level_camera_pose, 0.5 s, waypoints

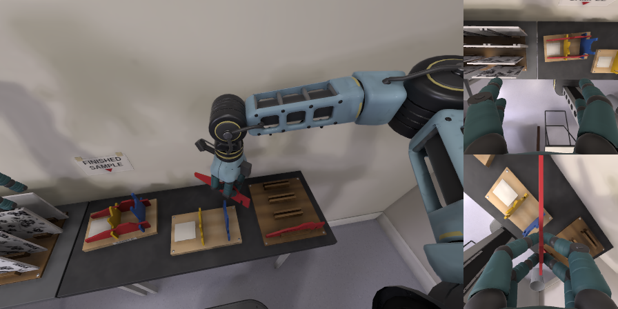R -5 432 274, 0 100 0, 54 0 84, 0, tips 19 -7 130, 19 8 130, -19 8 130, -19 -7 130. L -472 316 171, 0 100 0, 99 0 17, 112, tips 19 66 131, 19 -66 131, -19 -66 131, -19 66 131. Base. Head -10 48. Camera 632, 0 74 67, 100 0 0
R499608319500600500554500584000t500500500i500500500m500500500r500500500 L382579293500600500599500517112t500500500i500500500m500500500r500500500 B500500500 E500500

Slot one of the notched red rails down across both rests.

R488610320500600500507500600000t500525485i500462470m500462470r500536471
